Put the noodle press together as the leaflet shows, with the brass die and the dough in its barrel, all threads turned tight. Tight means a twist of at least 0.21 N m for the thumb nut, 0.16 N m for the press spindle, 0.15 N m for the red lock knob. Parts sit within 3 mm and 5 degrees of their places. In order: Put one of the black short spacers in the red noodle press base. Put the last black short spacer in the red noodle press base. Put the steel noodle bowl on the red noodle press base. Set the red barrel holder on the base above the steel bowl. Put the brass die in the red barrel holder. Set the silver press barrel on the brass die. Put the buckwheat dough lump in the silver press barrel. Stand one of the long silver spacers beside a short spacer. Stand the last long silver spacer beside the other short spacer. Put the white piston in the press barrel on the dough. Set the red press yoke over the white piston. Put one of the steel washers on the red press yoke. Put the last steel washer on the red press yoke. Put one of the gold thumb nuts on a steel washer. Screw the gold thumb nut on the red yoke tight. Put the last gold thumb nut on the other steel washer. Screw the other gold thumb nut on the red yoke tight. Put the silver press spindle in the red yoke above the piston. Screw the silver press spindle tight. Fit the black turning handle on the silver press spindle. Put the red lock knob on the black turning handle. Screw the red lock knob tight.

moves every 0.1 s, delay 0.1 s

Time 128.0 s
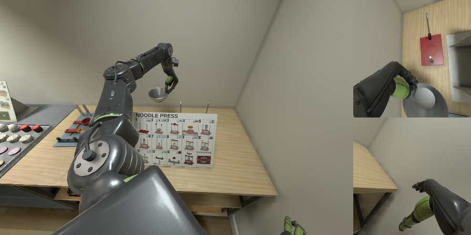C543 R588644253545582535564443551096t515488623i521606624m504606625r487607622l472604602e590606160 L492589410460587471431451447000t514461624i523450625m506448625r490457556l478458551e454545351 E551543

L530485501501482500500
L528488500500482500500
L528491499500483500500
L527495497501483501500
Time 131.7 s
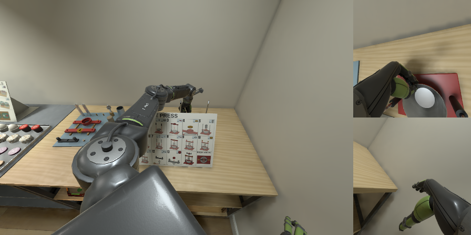C543 R588644253545582535564443551096t515488623i521606624m504606625r487607622l472604602e590606160 L523644410523587456544451425000t514462624i524451625m506448625r490457556l478458551e483568350 E551543

L500500501495500501500
L499500498497500500500
L498500496e514506495
Le506503498
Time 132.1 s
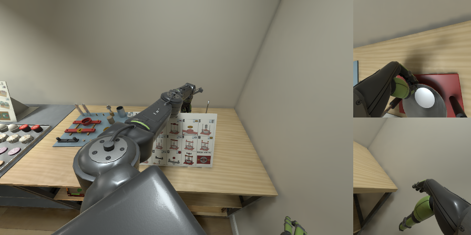C543 R588644253545582535564443551096t515488623i521606624m504606625r487607622l472604602e590606160 L522645410522584451545446428000t514462624i524451625m506448625r490457556l478458551e494572346 E551543

hold
L499498498500500501500
hold
hold
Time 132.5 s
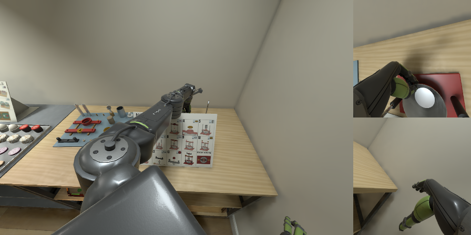C543 R588644253545582535564443551096t515488623i521606624m504606625r487607622l472604602e590606160 L522646410522584451545447429000t514462624i524451625m506448625r490457556l478458551e496573346 E551543

Lt506482493m500505498
hold
L500498497
hold
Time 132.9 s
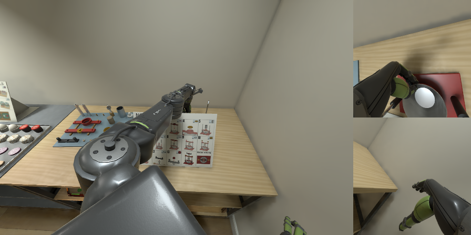C543 R588644253545582535564443551096t515488623i521606624m504606625r487607622l472604602e590606160 L522646410522584451545447429000t515462624i525451625m507448625r490457556l478458551e495573346 E551543

hold
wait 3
L499496497499500499500e495499502
L499494497e492498503
Le494498502
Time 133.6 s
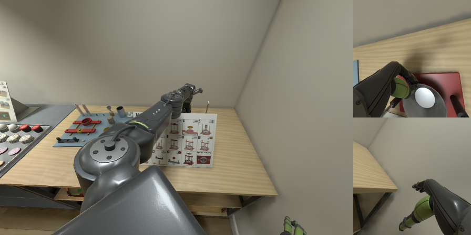C543 R588644253545582535564443551096t515488623i521606624m504606625r487607622l472604602e590606160 L522645410522584450545446429000t515462624i525451625m507448625r490457556l478458551e494573346 E551543

hold
hold
hold
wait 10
L500498497t507481493m499505498
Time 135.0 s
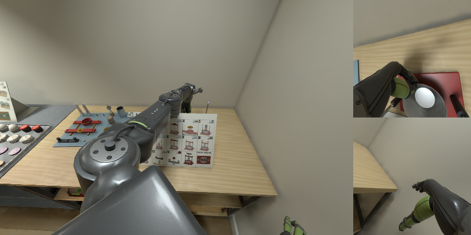C543 R588644253545582535564443551096t515488623i521606624m504606625r487607622l472604602e590606160 L522645409522584450545446429000t515462624i525451625m506447625r490457556l478458551e493572347 E551543

hold
hold
hold
L499498498
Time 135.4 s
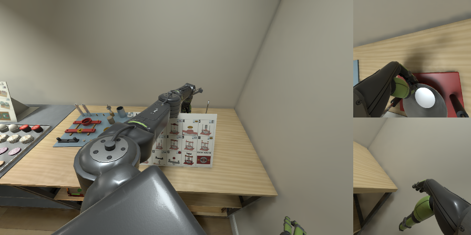C543 R588644253545582535564443551096t515488623i521606624m504606625r487607622l472604602e590606160 L522645409522584450545446429000t515461624i525451625m506448625r490457556l478458551e492572347 E551543

hold
L499498498
L498497499
L498497499
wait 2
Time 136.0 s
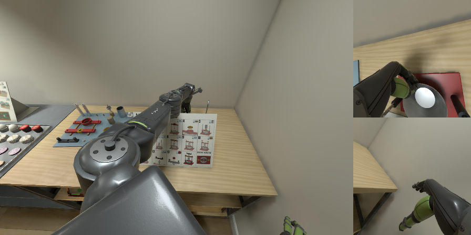C543 R588644253545582535564443551096t515488623i521606624m504606625r487607622l472604602e590606160 L522645410522584450545446429000t515461624i525451625m506448625r490457556l478458551e494572346 E551543

hold
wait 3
L500498497
L500499497
L499501497
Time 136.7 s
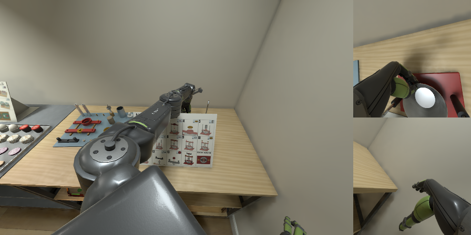C543 R588644253545582535564443551096t515488623i521606624m504606625r487607622l472604602e590606160 L522645410522584450545446429000t515462624i525451625m506448625r490457556l478458551e494573346 E551543

L499502497
L500502496e508504497
L499501497e511503495
L499501497e512503494
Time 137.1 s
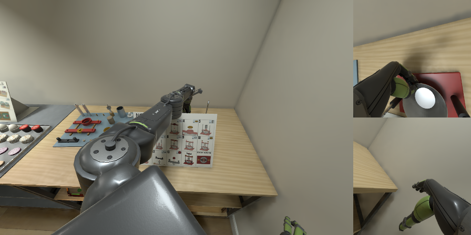C543 R588644253545582535564443551096t515488623i521606624m504606625r487607622l472604602e590606160 L522647409522583450545445429000t515461624i525451625m506448625r490457556l478458551e496573345 E551543

L499500497e510502495
Le505501498
hold
hold
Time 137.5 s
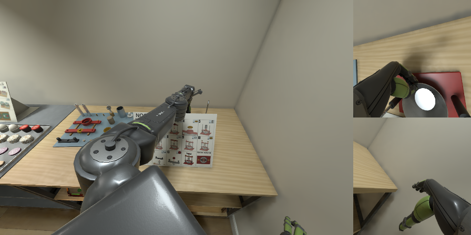C543 R588644253545582535564443551096t515488623i521606624m504606625r487607622l472604602e590606160 L522647409522584450545445429000t516461624i525451625m506448625r490457556l478458551e499574344 E551543

hold
hold
L501496503503500500500e476498511
L502493504505500500500e454493516
L499492501506500499500t505482493
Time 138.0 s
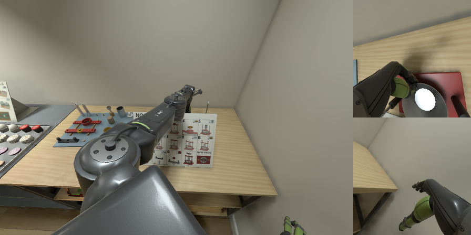C543 R588644253545582535564443551096t515488623i521606624m504606625r487607622l472604602e590606160 L522647410522585452545448428000t516461624i525451625m506448625r490457556l478458551e489573348 E551543

L499494498506500498500
L501494498504500498500
hold
hold
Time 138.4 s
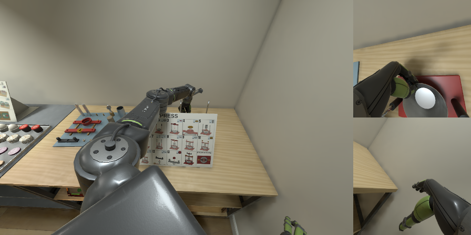C543 R588644253545582535564443551096t515488623i521606624m504606625r487607622l472604602e590606160 L522645411523588458544452424000t515461624i525451625m506448625r490457556l478458551e480570350 E551543

hold
hold
L499499498
L499501497
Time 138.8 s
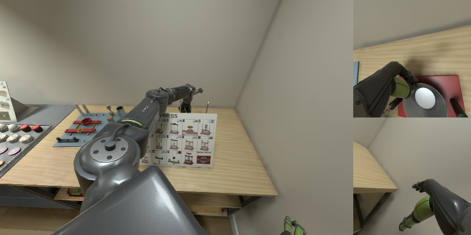C543 R588644253545582535564443551096t515488623i521606624m504606625r487607622l472604602e590606160 L522645411523588458544452424000t515461624i525451625m506448625r490457556l478458551e479571350 E551543

L499503497
L499503497
L500502498
hold
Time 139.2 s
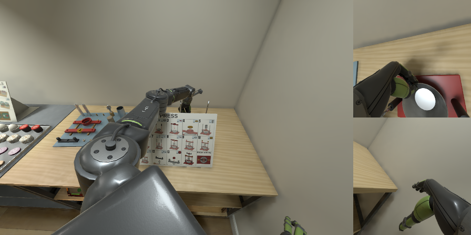C543 R588644253545582535564443551096t515488623i521606624m504606625r487607622l472604602e590606160 L522647410523588458544452424000t515461624i525451625m506448625r490457556l478458551e479571350 E551543

hold
Lt504483494i496510495m500504498
L500499498t502492498i498505498m500502499
Lt500501500i500499500m500499500
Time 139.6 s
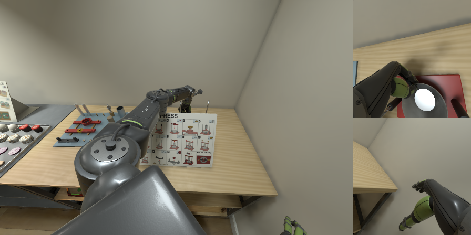C543 R588644253545582535564443551096t515488623i521606624m504606625r487607622l472604602e590606160 L522647410523588458544452424000t515462624i524451625m506448625r490457556l478458551e480572350 E551543

Lt500503500i500497500m500497500
Lt500504500i501495500m500495500
Lt501512499i502484500m500487500r500501502l500501501
Lt500512500i500483501m500487501r500502506l501502505
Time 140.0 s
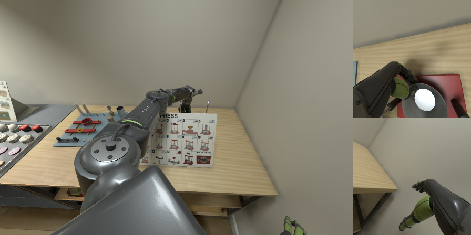C543 R588644253545582535564443551096t515488623i521606624m504606625r487607622l472604602e590606160 L522647410523588458544452424006t515466624i525446625m506444625r490457556l478458551e479572350 E551543

Lt500507500i499488500r500501504l500502504
Li498496500r500503504l501502504
Lr500502504l501502503
Ll501501503
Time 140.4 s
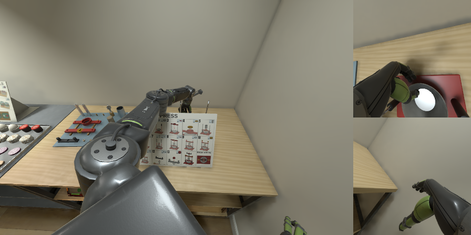C543 R588644253545582535564443551096t515488623i521606624m504606625r487607622l472604602e590606160 L522647410523588458544452424028t515475624i524432625m506432626r490460562l479461556e479572350 E551543

L499491499
L500482499r500500502l500500501
L500475498l500500501
L500471498r500499501
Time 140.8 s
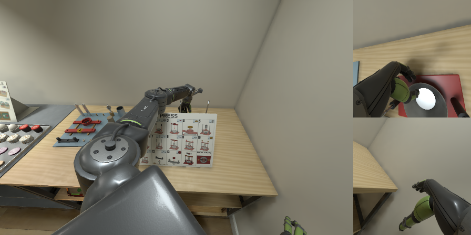C543 R588644253545582535564443551096t515488623i521606624m504606625r487607622l472604602e590606160 L522641410523588458544452424028t515475624i524432625m506432626r490461565l479462558e476569351 E551543

L500472499r500499501l500499501
L500479499
L500488498
hold
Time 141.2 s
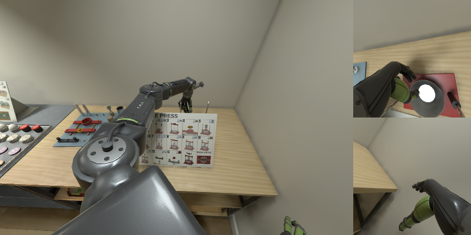C543 R588644253545582535564443551096t515488623i521606624m504606625r487607622l472604602e590606160 L522633410523588458544452424028t515475624i524432625m506432626r490460566l479461559e474565352 E551543

hold
hold
hold
B499501500
B493506500
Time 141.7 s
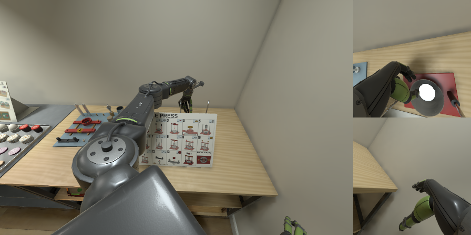C543 R588644253545582535564443551096t515488623i521606624m504606625r487607622l472604602e590606160 L522632410523588458544452424028t515475624i524432625m506432626r490460566l479461559e474565352 E551543

L499498499 B483515500
B472524500
B463531501
B457536501
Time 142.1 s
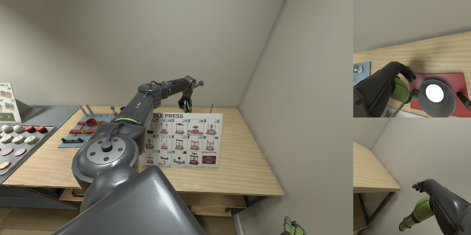C543 R587644253545582535564443551096t515488623i521606624m504606625r487607622l472604602e588606160 L521632410523588458545452424028t515475624i524432625m506432626r490460566l479461559e471564352 E551543

B454538500
B454538500
B458536501
B464531501
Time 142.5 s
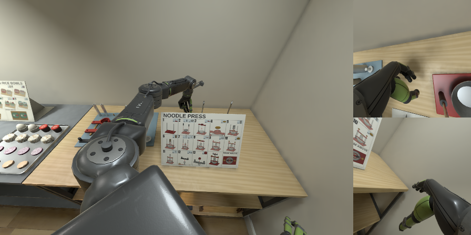C543 R588644253546582535564443551096t515488623i521606624m504606625r487607622l472604602e591606160 L523632410524588458544452424028t515475624i524432625m506432626r490460566l479461559e475565352 E551543

B471524500
B480516500
B492507500
hold
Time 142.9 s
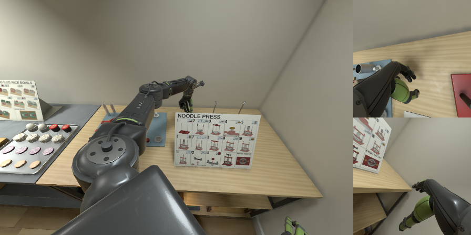C543 R589643253546582535564442551096t515488623i521606624m504606625r487607622l472604602e592605160 L524632410524588458544452424028t515475624i524432625m506432626r490460566l479461559e476565352 E551543

hold
hold
hold
hold
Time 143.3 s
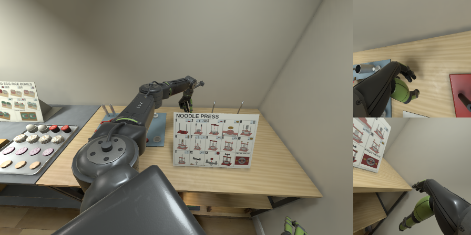C543 R588644253545582535564443551096t515488623i521606624m504606625r487607622l472604602e590606160 L522632410523588458544452424028t515475624i524432625m506432626r490460566l479461559e474565352 E551543

hold
hold
hold
hold
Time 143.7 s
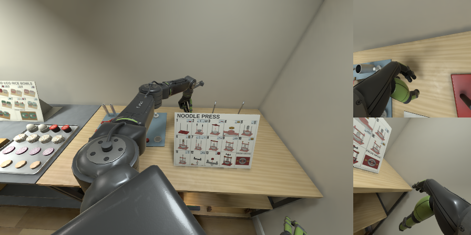C543 R588644253545582535564443551096t515488623i521606624m504606625r487607622l472604602e590606160 L522632410523588458544452424028t515475624i524432625m506432626r490460566l479461559e474565352 E551543

L490493498501501500500t500504500i500495500m500495500
L478488497502503500500t500516500i500483500m500483500
L464487497503504501500t500525500i500475500m500475500
L456489497504505501500
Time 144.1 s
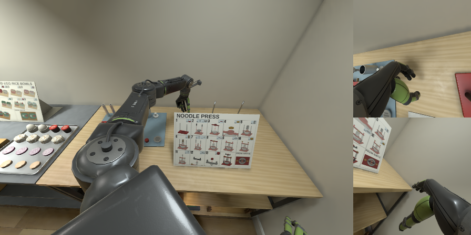C543 R588644253545582535564443551096t515488623i521606624m504606625r487607622l472604602e590606160 L511629410521589460541455421068t515494625i524411626m506411626r490460566l479461559e463562352 E551543

L451490497504506501500
L451490496504506501500
L451490496504506501500
L450490496504507501500
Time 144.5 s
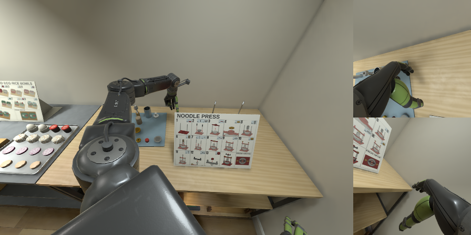C543 R588644253545582535564443551096t515488623i521606624m504606625r487607622l472604602e590606160 L492626409516592464535461415079t515501624i524406625m506406626r490460566l479461559e442559348 E551543

L450490496504507501500
L450490496505506501500
L449492496505506501500
L449495496504506501500
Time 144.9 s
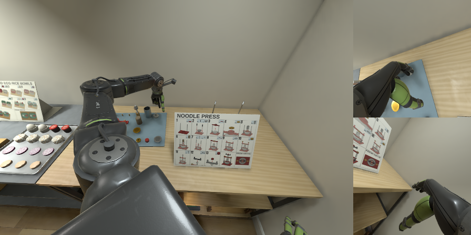C543 R588644253545582535564443551096t515488623i521606624m504606625r487607622l472604602e591605160 L470622408512594469527467409080t515501624i524406625m506406626r490460566l479461559e426555340 E551543

L449498497504506501500
L450500496504506501500
L450502496505506501500e476493479
L450504496505506501500e479495479
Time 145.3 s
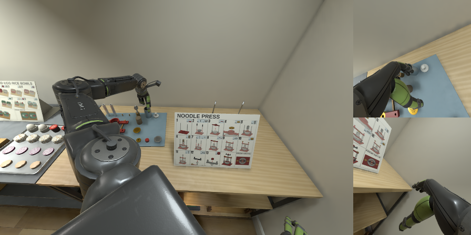C543 R588644253545582535564443551096t515488623i521606624m504606625r487607622l472604602e591605160 L447623407508596475519474405080t515501624i524406625m506406626r490460566l479461559e414551330 E551543

L450507497505506501500e483496482
L450510497505506501500e486497484
L451511497505506501500
L451512496505506501500
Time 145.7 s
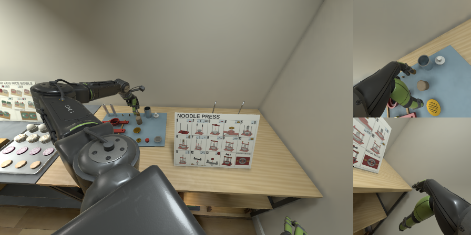C543 R588644253545582535564443551096t515488623i521606624m504606625r487607622l472604602e591605160 L426628407504598481510480402080t515501624i524406625m506406626r490460566l479461559e408549323 E551543

L451512497505506501500
L451513497505506502500
L452513497504506502500
L452512497504506502500
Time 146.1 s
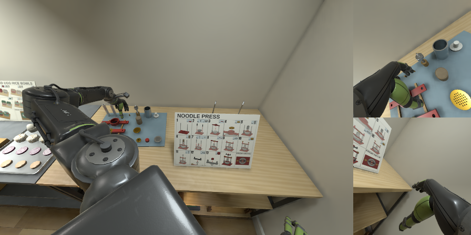C543 R589644253546582535564443551096t515488623i521606624m504606625r487607622l472604602e591605160 L404634406502599487501487401080t515501624i524406625m506406626r490460566l479461559e405552320 E551543

L454511497505506502500
L459511497505505502500
L472512498503504501500
L486512498501502501500
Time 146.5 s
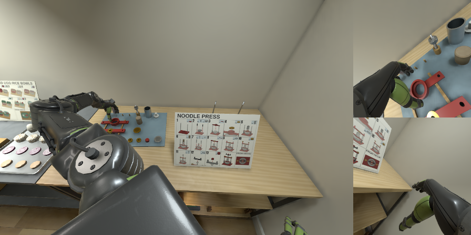C543 R589644253546582535564443551096t515488623i521606624m504606625r487607622l472604602e591605160 L387641405500600493494493400080t515501624i524406625m506406626r490460566l479461559e406563319 E551543

L496506499
hold
hold
L502499499
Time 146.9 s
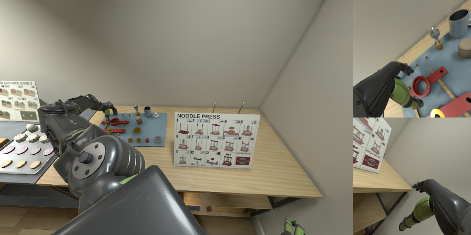C543 R589644253546582535564443551096t515488623i521606624m504606625r487607622l472604602e591605160 L386643405499600493493493400080t515501624i524406625m506406626r490460566l479461559e406565320 E551543

hold
L502500499
L503508498
L505518497500501500500e504518500
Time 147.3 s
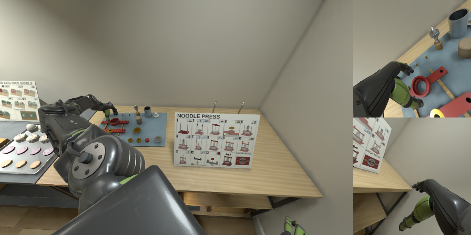C543 R589644253546582535564443551096t515488623i521606624m504606625r487607622l472604602e591605160 L386645405499600493493493401080t515501624i524406625m506406626r490460566l479461559e406566320 E551543

L504520498e506524500
L502517498e506521501
L501509499
hold
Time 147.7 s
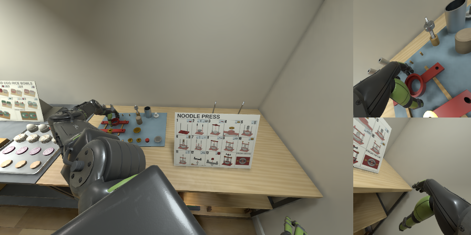C543 R589644253546582535564443551096t515488623i521606624m504606625r487607622l472604602e591605160 L387653405500600493492493401080t515501624i524406625m506406626r490460566l479461559e409574320 E551543

hold
L501498499t500494500i500506500m500506500
Lt500488500i500512500m500512500
Lt500488500i500512500m500512500
Lt500497500i500501500m500501499
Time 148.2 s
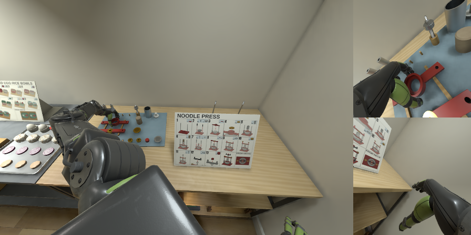C543 R589644253546582535564443551096t515488623i521606624m504606625r487607622l472604602e591605160 L387653405500600493492493401063t515493624i524414625m506415626r490460566l479461559e409574320 E551543

Lt500488500i499504500m500503499r500500498l500500499
Lt501477498i499509500m500508498r500500497l501500497
Lt502473496i499513499m500512498
Lr500500497l501499497
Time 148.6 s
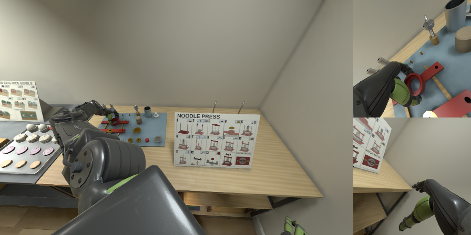C543 R589644253546582535564443551096t515488623i521606624m504606625r487607622l472604602e591605160 L387653405500600493492493401060t515490625i524415625m506415625r490460564l479461557e409574320 E551543

Lt502473495i498517498m500516497r500500497
Lr500500497l500500498
Lr500500497l500500498
hold
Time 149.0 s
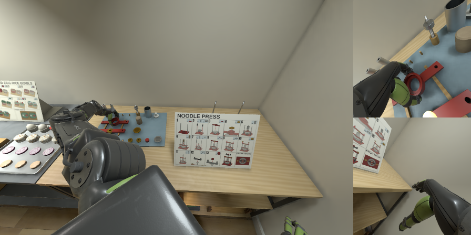C543 R589644253546582535564443551096t515488623i521606624m504606625r487607622l472604602e591605160 L387653405500600493492493401058t515490624i524417625m506417625r490460560l479460554e409574320 E551543

Lt501472495i499514499m500513498r500499497l500499498
hold
hold
Lr499499499l500499499
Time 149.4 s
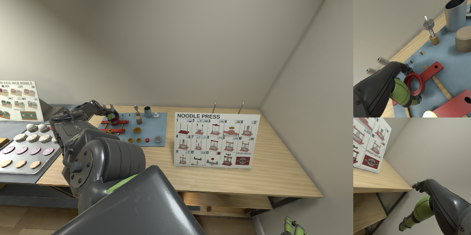C543 R589644253546582535564443551096t515488623i521606624m504606625r487607622l472604602e591605160 L387653405500600493492493401058t515490624i525416625m506416625r490458557l478458552e409574320 E551543

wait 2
L502485499r500499499l500500499
L504472499
L510462499500500499500
L519458499
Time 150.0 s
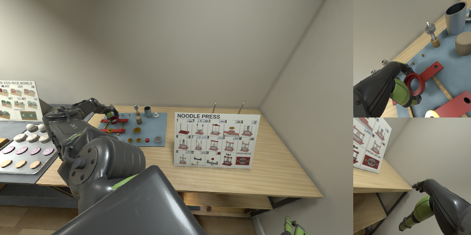C543 R589644253546582535564443551096t515488623i521606624m504606625r487607622l472604602e591605160 L389643405500600493492493401058t515490624i525416625m506416625r490458556l478458551e405566317 E551543

L532461501e490473490
L542466502
L546469502
L547470502
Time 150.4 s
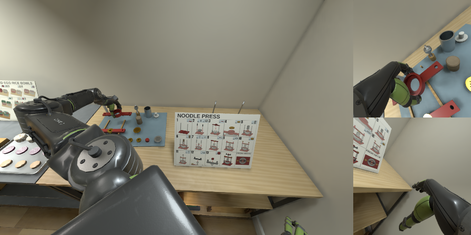C543 R589644253546582535564443551096t515488623i521606624m504606625r487607622l472604602e591605160 L402629405499600493493493401058t515490624i525416625m506416625r490457556l478458551e401554313 E551543

L547470502499501499500
L546469502t503472496i498515499
L547470502
L548472500
